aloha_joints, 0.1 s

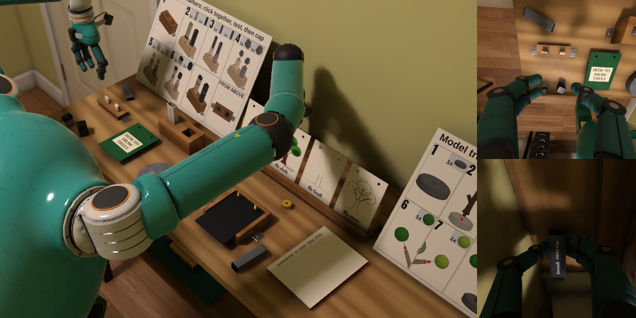R joints 120 39 -83 53 -87 80 48, 696 -98 45, 15 2 -99, -98 13 -14, 21, tips 0 -18 145, 12 20 147, -12 20 146. L joints 98 106 -48 125 -67 96 -41, 392 331 162, 1 -1 -100, 0 -100 1, 45, tips 0 32 145, 12 -30 146, -12 -30 146. Torso joints 346. Base. Camera -188 -809 980, 51 52 -68, 72 -69 1
[1.714, 1.851, -0.835, 2.184, -1.173, 1.673, -0.720, 0.35, 0.000, 0.032, 0.145, 0.012, -0.030, 0.146, -0.012, -0.030, 0.146, 2.095, 0.674, -1.455, 0.931, -1.512, 1.388, 0.845, 0.16, 0.000, -0.018, 0.145, 0.012, 0.020, 0.147, -0.012, 0.020, 0.146, 0.346, 0.000, 0.000, 0.000]

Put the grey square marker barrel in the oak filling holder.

[1.714, 1.851, -0.835, 2.184, -1.173, 1.673, -0.719, 0.36, 0.000, 0.032, 0.145, 0.012, -0.031, 0.146, -0.012, -0.031, 0.146, 2.130, 0.680, -1.444, 0.923, -1.498, 1.428, 0.837, 0.05, 0.000, 0.012, 0.129, 0.012, -0.005, 0.136, -0.012, -0.004, 0.136, 0.346, 0.000, 0.000, 0.000]
